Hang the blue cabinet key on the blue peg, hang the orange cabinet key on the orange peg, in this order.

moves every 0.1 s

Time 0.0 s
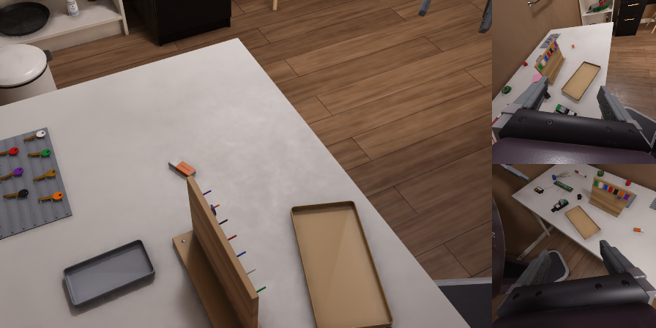C549 R588628441469568433406489532094e624526460 L586643336432547556573538557094e622547297

hold
B501498503
B504492510
R500500501 L500499501 B508483520
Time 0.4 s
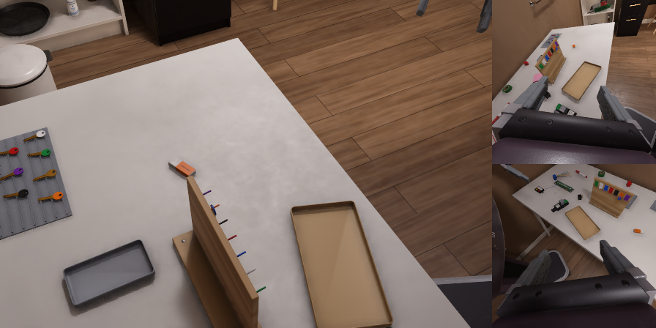C549 R586628441470568433405488530094e622526461 L586643336430547554571538559094e623547298

B512475530
B515468539
L498500503 B519461548
B523454556
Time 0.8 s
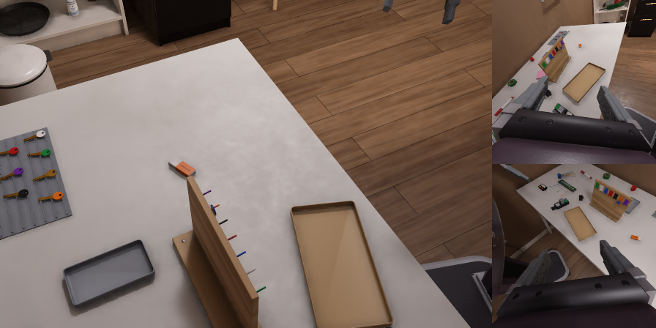C549 R571628446479568429402488518094e606526470 L585643342424547545563538567094e626547307

B525450562
B528446567
B530443571
B531440574
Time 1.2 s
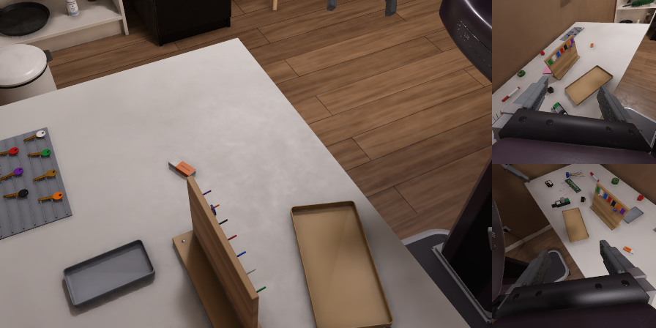C549 R547628449495568426401488497094e577526479 L582643350416547528548538579094e629547323

B532439575
B531440574
B530442573
B530443571
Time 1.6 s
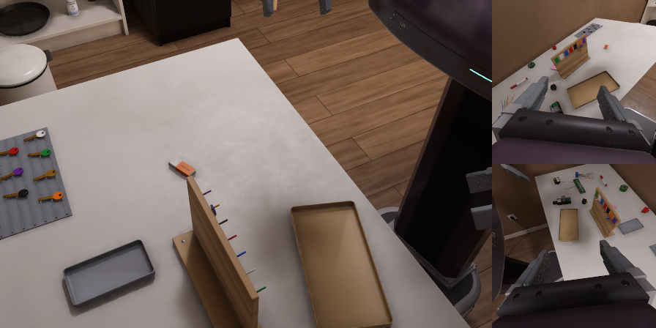C549 R519629446512567427404489474094e542526482 L576643358412547508528538588094e629547343

B528447566
B524452559
B521457553
B518464545
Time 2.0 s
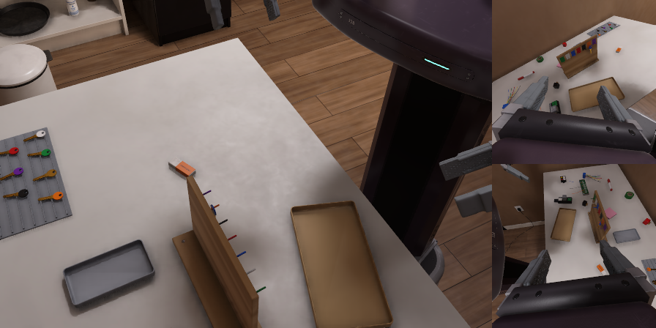C549 R499629439525567430410489457094e514526478 L570643363412547492512538592094e625547358

B515470537
B511478527
B507485518
hold
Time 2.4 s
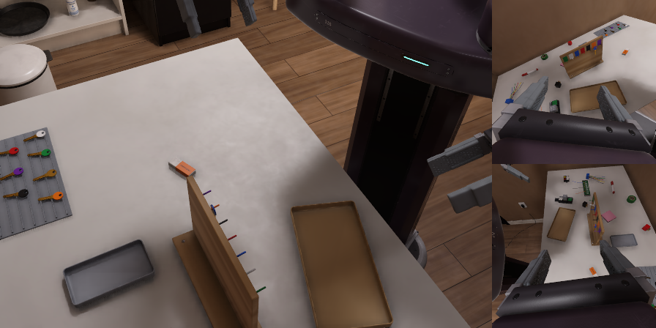C549 R491629435530568432414489451094e501526475 L568643364413547486506538592094e622547365

hold
hold
hold
hold
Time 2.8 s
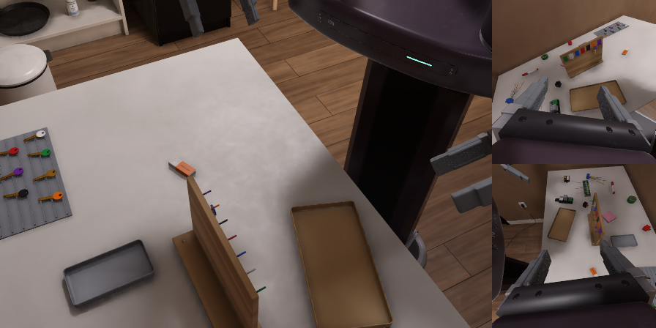C549 R492628435529568432414488451094e501526475 L569643364413547486506538592094e622547365

hold
R496505495505503499500
R493510488511507498460
R489515481516512497460
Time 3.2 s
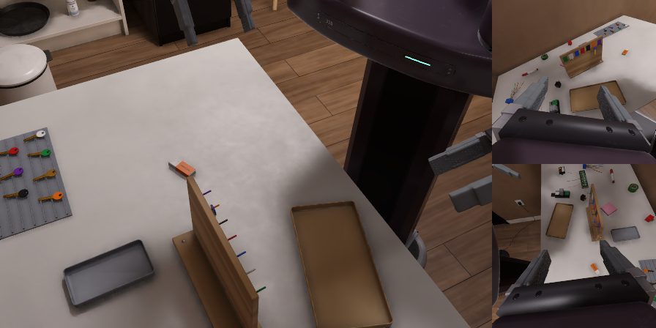C549 R489632432526574438410496457080e501526472 L569643364413547486506538592094e622547365

R486519476519516497460
R486521474518519498466
R488521473516521499500
R491521474515522500500
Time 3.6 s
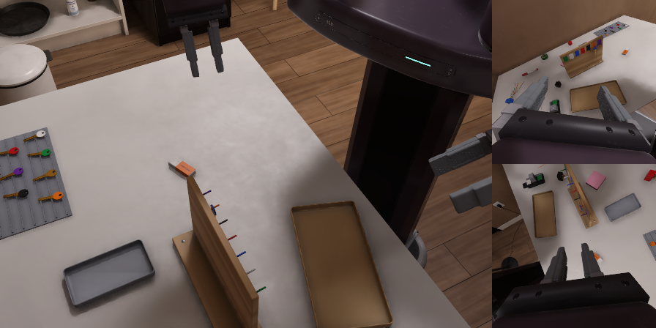C549 R484642419515588454402509485030e500527460 L569643364413547486506538592094e622547365

R495522474513524501500
R500523474511525502500
R504523475509526502500
R507523476507527503500
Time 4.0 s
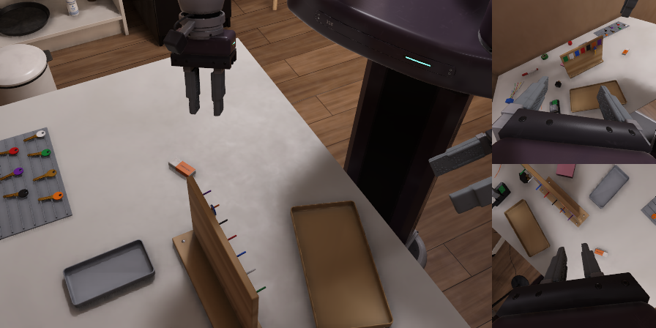C549 R484653407498594467403507524030e501532446 L569643364413547486506538592094e622547365

R510523479506527504500
R512523481504528506500
R513523482501528507500
R514523484498527507500
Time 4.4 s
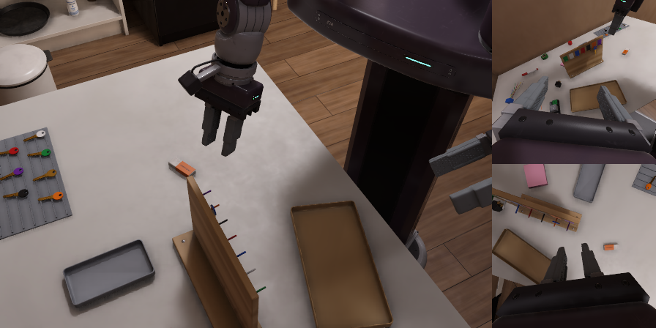C549 R489664398479595476421498562030e514546441 L569643364413547486506538592094e622547365

R513523485496526508500
R512522485494526508500e522537497
R511521485492524508500
R508517486491519508500
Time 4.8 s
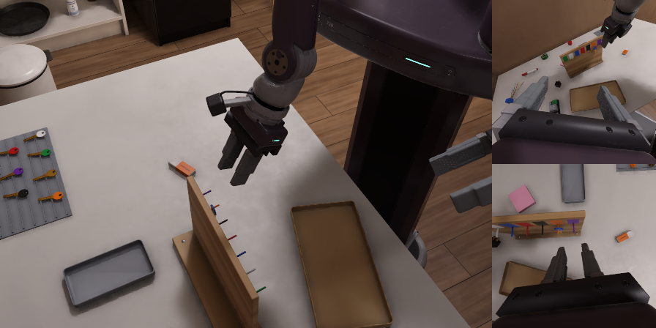C549 R495674391460589480450497586030e525563440 L569643364413547486506538592094e622547366

R506512490492514506500e510514484
R504506496495507503500e505506490
R502501500498502501500e502502498
R500499501e501500501
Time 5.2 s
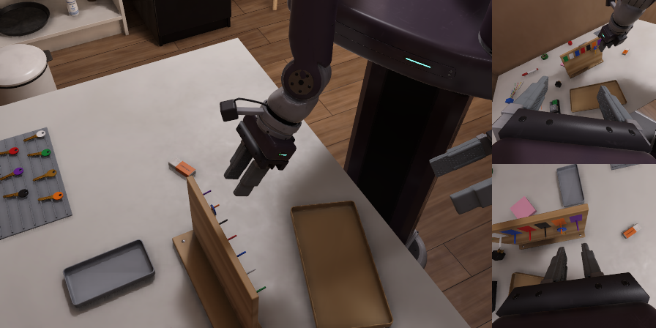C549 R496676389454587479458500591030e527567436 L569643364413547486506538592094e622547365

Re500500501
hold
hold
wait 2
R500499502
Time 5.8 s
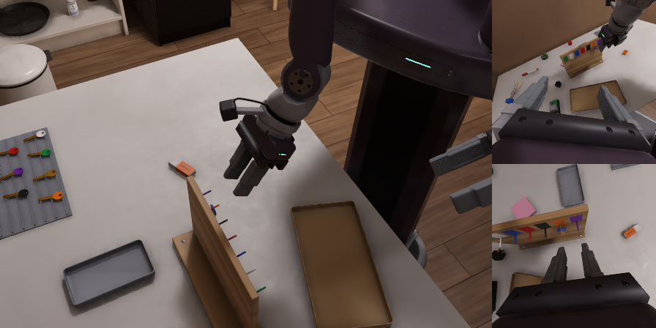C549 R496676389454587479458500591030e527567436 L569643364413547486506538592094e622547365

hold
hold
R496503497
R493507491500499500500e495504487
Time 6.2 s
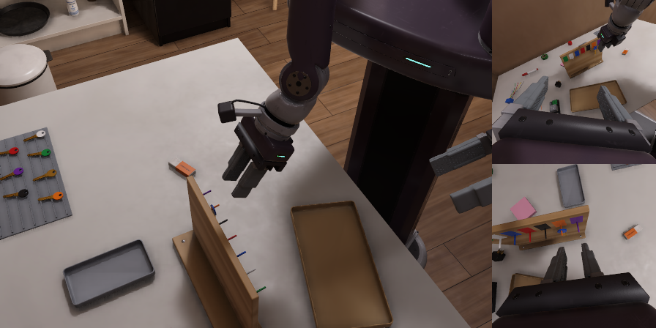C549 R495677388454587479458500591030e527567435 L569643364413547486506538592094e622547365

R491510486e493506481
R489511483500498500500e492509481
R488509486e492509487
R489505491
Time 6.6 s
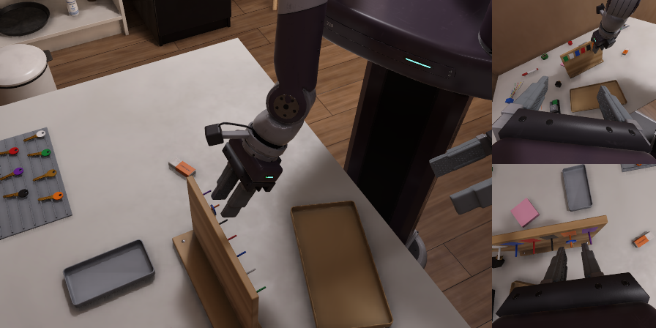C549 R490682381455587479456499590030e524571427 L569643363413547486506538592094e622547365

R491502495
R494501498
hold
hold
hold
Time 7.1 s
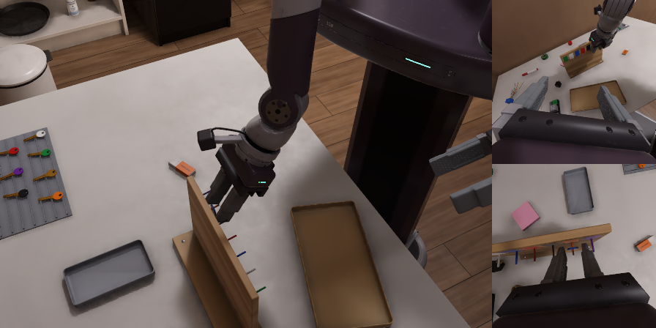C549 R488682380455587478456499590030e522572426 L569643364413547486506538592094e622547365

R500500501499500500485
hold
hold
R500499502
hold
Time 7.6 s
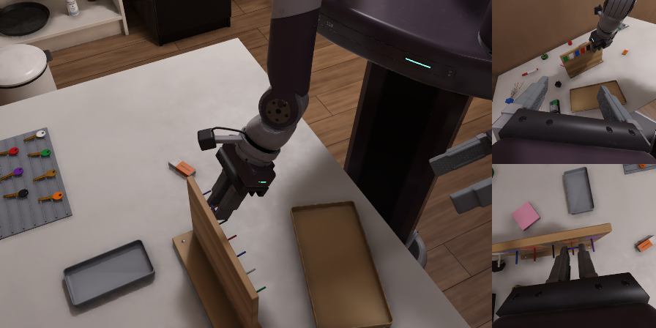C549 R488682380455586478456500590019e522573426 L569643364413547486506538592094e622547365

R500499502500500500495
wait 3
R500499501
R502498502
R505497503
R508496505
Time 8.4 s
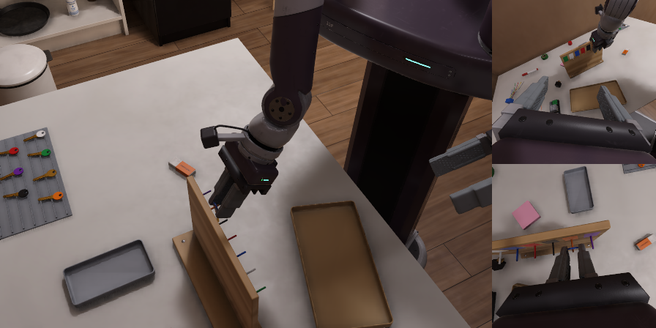C549 R490682380455586478456500590019e523572427 L569643364413547486506538592094e622547365

R512496505
R517497497
R520497487
R519497477
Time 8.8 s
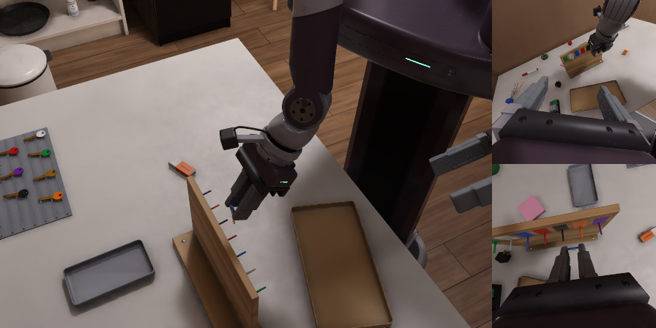C549 R498680377455586478456500590019e527571425 L569643364413547486506538592094e622547365

R518498470
R516499467
R513500468
R507500475
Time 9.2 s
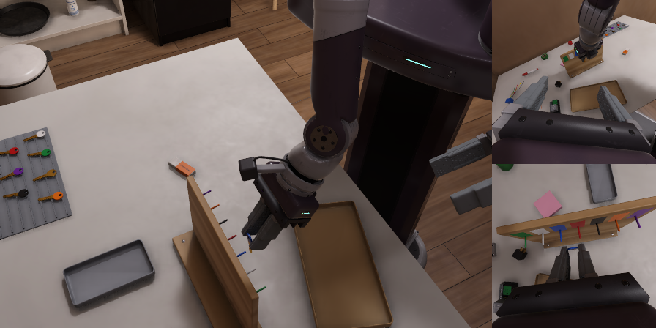C549 R504681362455587479456499590019e531574416 L569643363413547486506538592094e622547366

R501500483
R499499493
hold
hold
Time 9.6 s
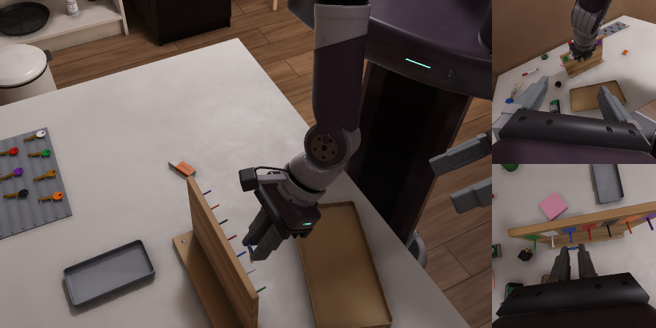C549 R504681359455587478456500590019e531575413 L569643364413547486506538592094e622547366

R500499501
hold
R498500500
R497500499
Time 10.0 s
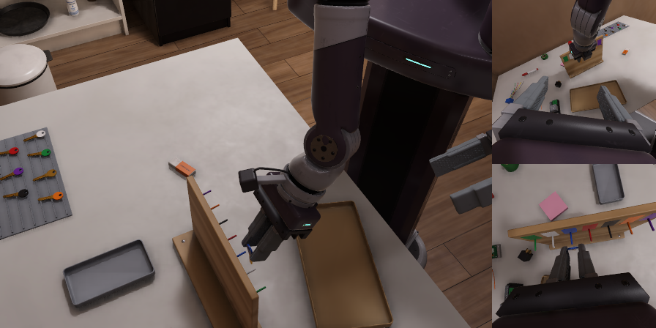C549 R503681359455587478456500590019e531575413 L569643364413547486506538592094e622547366

R495501498
R492501498
R491501497
R492501497
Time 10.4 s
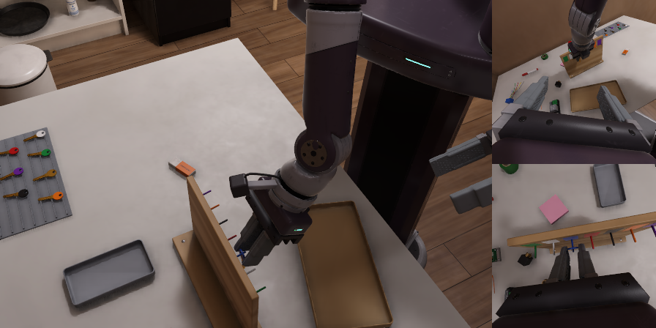C549 R500682357455587478456500590019e529577412 L569643364413547486506538592094e622547366

R494501499
R496500499
hold
hold
hold
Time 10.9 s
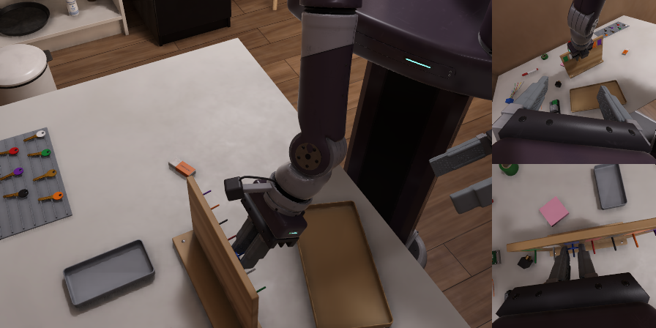C549 R499682356455586478456500590019e528578412 L569643364413547486506538592094e622547366

R500499502500500500511
hold
hold
hold
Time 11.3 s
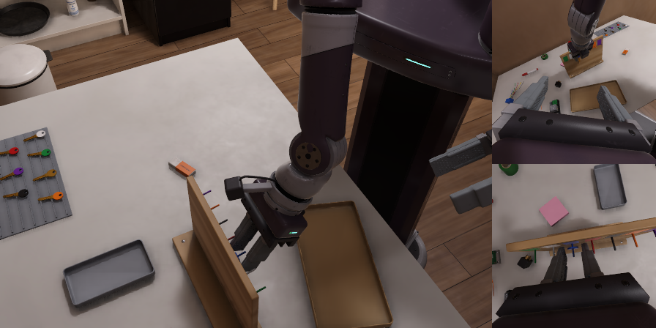C549 R499682356455586478456500590030e528577412 L569643364413547486506538592094e622547366

R502499502
R506498504
R511492507
R517485510
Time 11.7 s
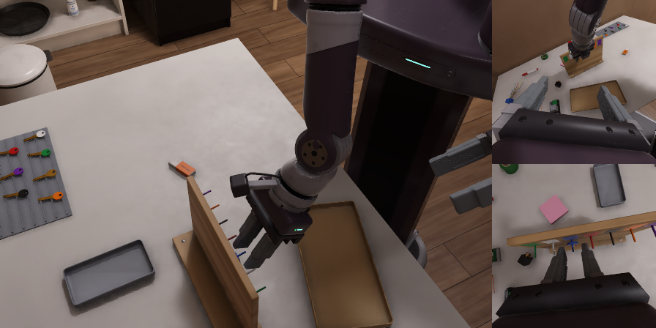C549 R501681358455586478456500590030e530576413 L569643363413547486506538592094e622547366

R520483511
R516484509
R510489507
R504494504
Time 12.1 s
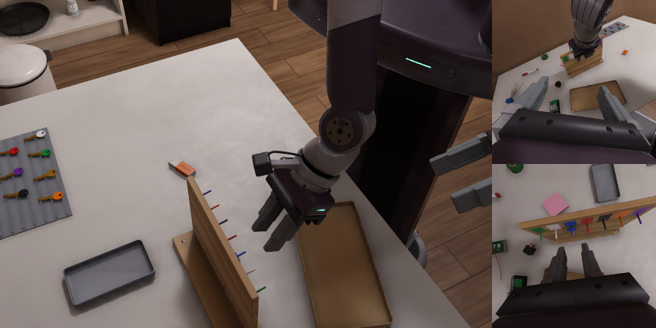C549 R509675361455586478456500590030e534570416 L569643364413547486506538592094e622547365

hold
hold
hold
R493493507
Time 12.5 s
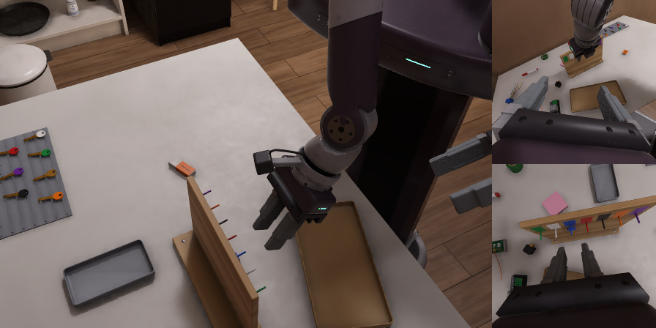C549 R509674361455587478456500590030e534569416 L569643364413547486506538592094e622547365

R486485514500500500506
R478477521
R469472526
R464475527500501500500
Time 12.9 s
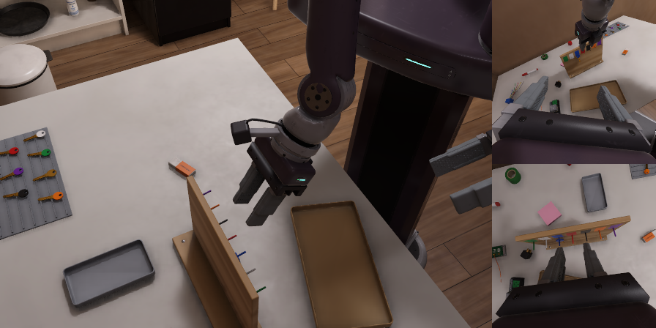C549 R499665369455587477456501590036e529560424 L569643364413547486506538592094e622547365

R460480527
R456487525
R454495523
R453501522
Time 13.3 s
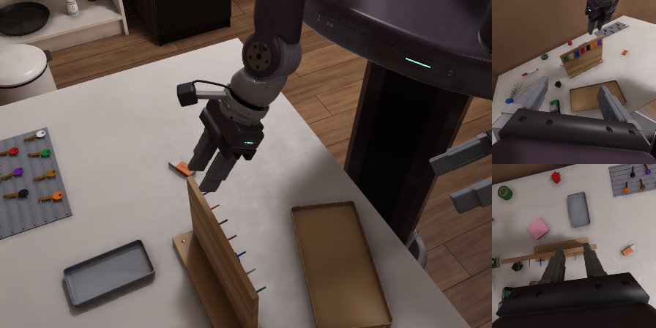C549 R480659380455587478456501590036e519554432 L569643364413547486506538592094e622547365

R452506521500501501500
R453511520
R454515520
R456519520
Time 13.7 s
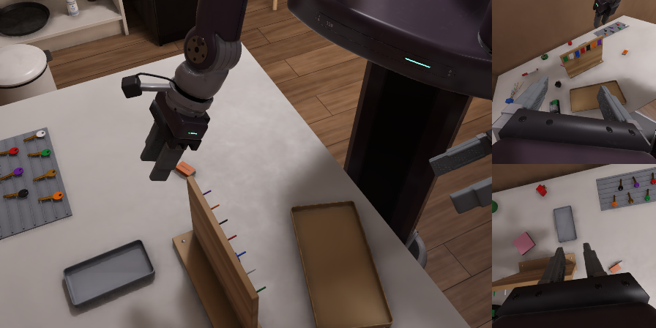C549 R460664389455586478457500590036e508558435 L569643364413547486506538592094e622547365

R457522520500501501500
R459523519
R460525519
R459527519
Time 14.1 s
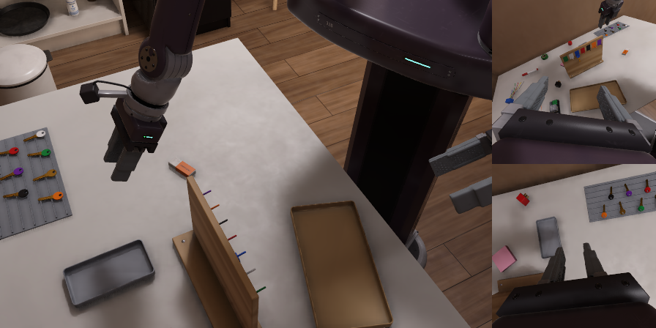C549 R441675397455586479458500591036e496569438 L569643364413547486506538592094e622547366

R460528519499501501500
R461527519
R461528519
R461528518
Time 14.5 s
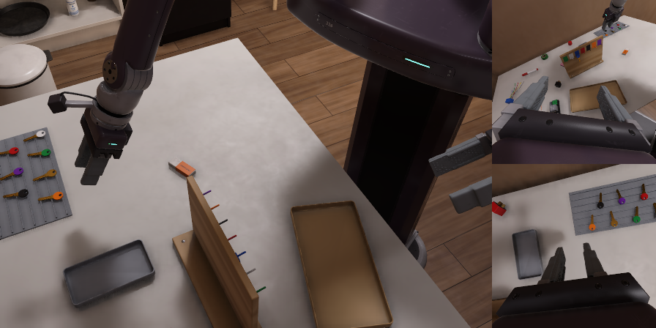C549 R423688405454586479458500591036e484583441 L569643364413547486506538592094e622547366

R462528517
R469523515
R479516511500501501500
R489507506
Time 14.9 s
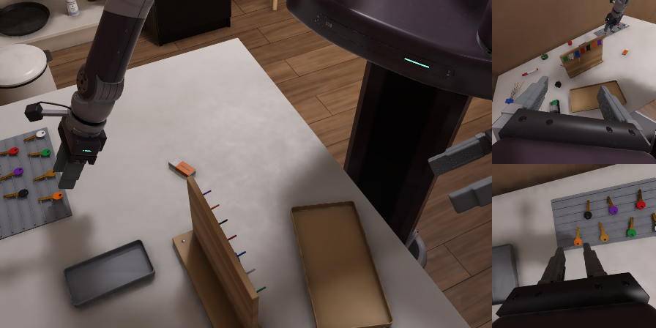C549 R410699411454586479459500591036e474594443 L568643364413547486506538592094e622547366

hold
hold
hold
hold
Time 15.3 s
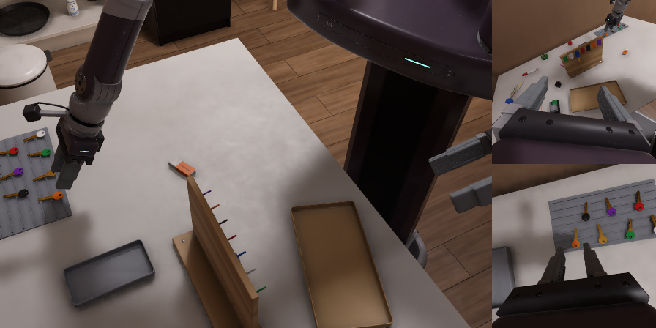C549 R409699412453586479459500591036e474595444 L569643364413547486506538592094e622547366

hold
R501499500
hold
R501499500
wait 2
R496505499
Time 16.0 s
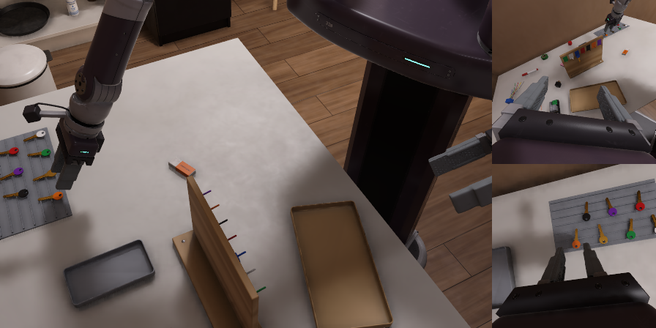C549 R409699412453586479459500591036e474595443 L569643364413547486506538592094e622547366

R491510498
R487515497
R486519496
R490516497
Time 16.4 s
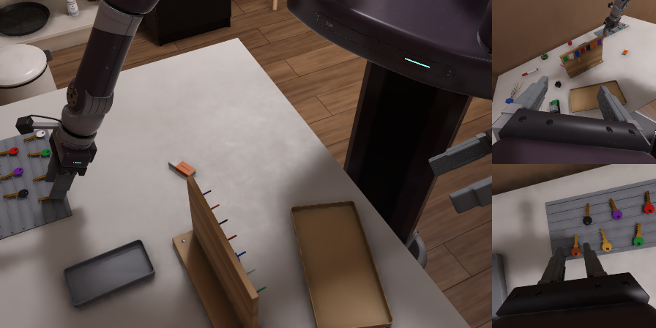C549 R404706410454586479459500591036e468601441 L568643364413547486506538592094e622547366

R495511499
R498506500499500501500
R500503501
R500501501
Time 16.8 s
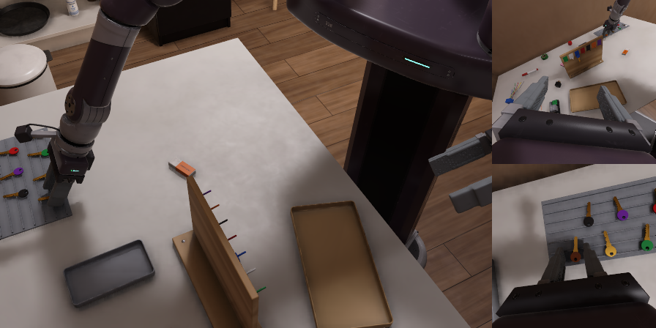C549 R402710410453586479459500591036e468606441 L569643364413547486506538592094e622547366

hold
hold
R501499500500500500479
hold
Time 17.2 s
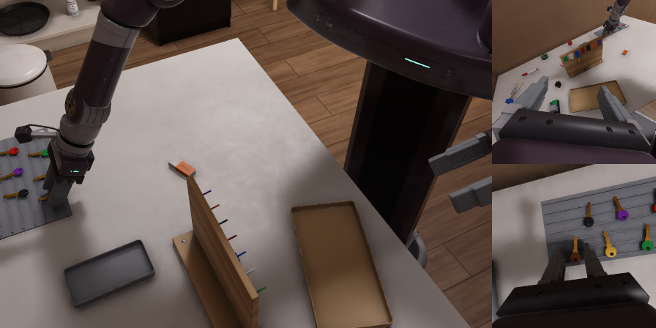C549 R402710409453586479459500591035e468606441 L568643364413547486506538592094e622547366

R501499501
hold
hold
R501499501500500500495
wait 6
R501494501
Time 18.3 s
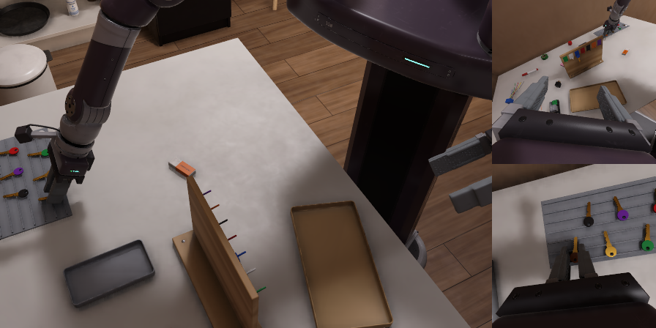C549 R402710409453586479459500591019e468606441 L568643364413547486506538592094e622547366

R502488501500499500500
R507482500503495502500
R514479501506489504500
R522477501509483506500
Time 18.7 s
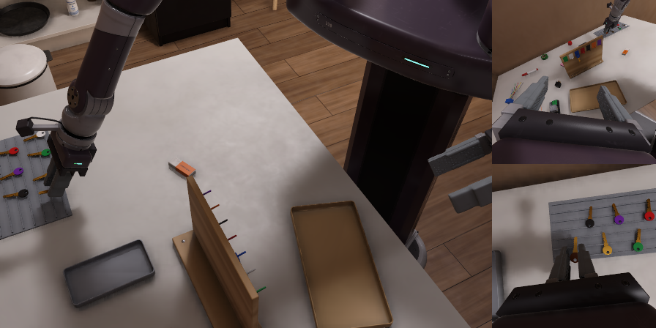C549 R405703410452585479452495587019e471600442 L568643364413547486506538592094e622547366

R527478500512478508500
R529478500513476509500
R530479500514476508500
R531481500514476508500
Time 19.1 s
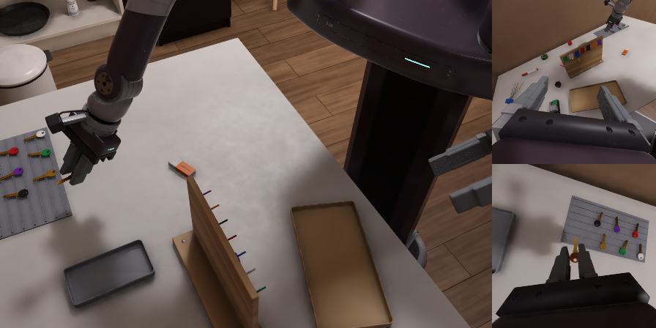C549 R417694409449583478427472563019e485592445 L569643364413547486506538592094e622547365

R531483500514476509500
R532484500514476509500
R533487500515477509500
R533490500515477509500
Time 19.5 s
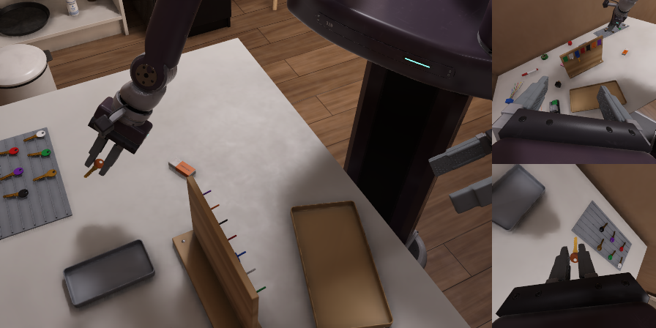C549 R432687409445580477417450526019e496584447 L569643364413547486506538592094e622547365

R534492500515477509500e507477489 Le500500501
R534494500515478509500
R535496500515478509500
R536497500516477510500
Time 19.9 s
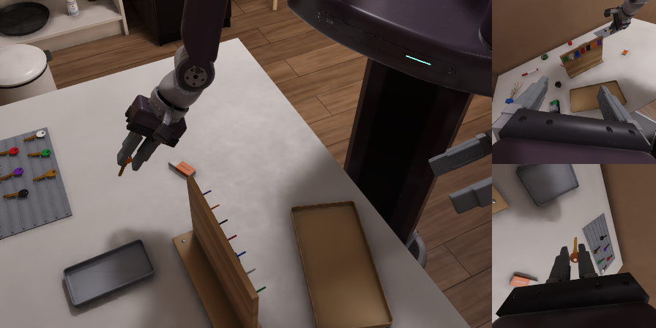C549 R447684409442578476423438485019e501577443 L568643364413547486506538592094e622547366

R536497500516477510500
R535498500516478510500
R535499500517479510500
R535499500517479509500
